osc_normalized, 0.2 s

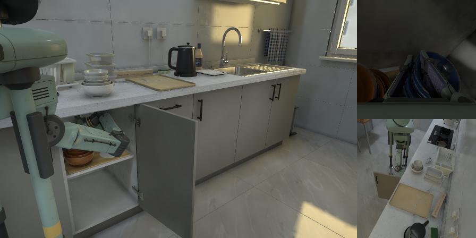R 650 412 584, -51 75 -42, 72 64 26, 15. Base. Camera -258 -692 1150, 86 38 -34, 41 -91 2

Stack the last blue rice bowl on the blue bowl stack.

[0.000, 0.000, 0.000, 0.000, 0.000, 0.000, 0.59, 0.000, 0.000, 0.000]
